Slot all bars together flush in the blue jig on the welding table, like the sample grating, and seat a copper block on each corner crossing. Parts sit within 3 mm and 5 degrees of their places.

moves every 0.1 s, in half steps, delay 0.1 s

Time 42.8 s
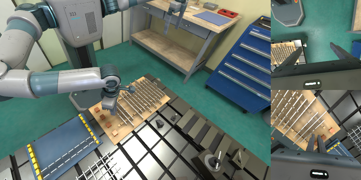C550 R480646333499600500477500403013e396576318 L566594465500600500573500568128e555553545

R588498594499552498500
R588498594500552500500
R587498592500552500500
R587498590501550497500
R576502582499546498500
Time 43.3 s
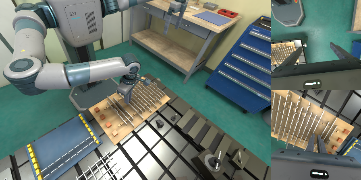C550 R498646351499600500445499416013e417576326 L566594465500600500573500568128e555552545

R564506570499540498500
R547516551499528498500
R531526534501518497500
R515536519501510497500
R506538508
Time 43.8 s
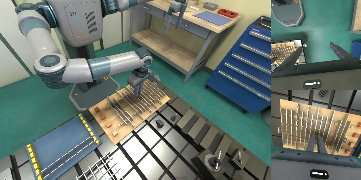C550 R510649364500600500426499433013e431579334 L566594465500600500573500568128e555552545

R502532504
R498520501
R498510501500500500500
R498504501
hold
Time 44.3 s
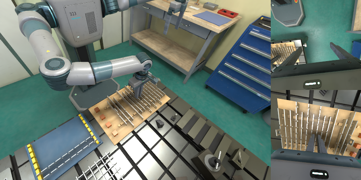C550 R511654365500600500425500434013e431581335 L566594465500600500573500568128e555552545

hold
hold
hold
hold
R496498500
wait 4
